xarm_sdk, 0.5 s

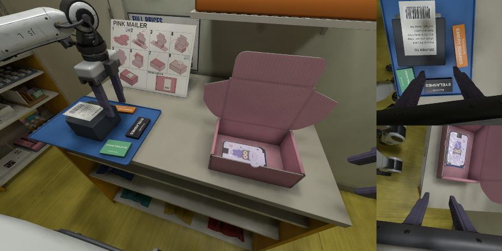R 368 -256 951, 25 18 -95, 97 0 25, 50. L 484 381 892, 0 2 -100, 99 10 0, 70. Base. Head 16 45. Camera 148 22 1218, 68 20 -71, 28 -96 0
right.set_servo_cartesian([368.2, -256.0, 950.8, 165.0, -10.1, 92.5])
right.set_gripper_position(331)
left.set_servo_cartesian([483.6, 380.9, 892.2, 179.8, -1.3, 95.8])
left.set_gripper_position(463)
base.move(0.0, 0.0, 0.0)
head.move(16.1, 45.1)

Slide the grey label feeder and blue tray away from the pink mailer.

right.set_servo_cartesian([368.2, -256.1, 950.4, 165.0, -10.1, 92.5])
left.set_servo_cartesian([409.7, 419.2, 923.0, 180.1, -4.5, 138.8])
base.move(0.0, -0.1, 0.0)
head.move(15.9, 45.0)
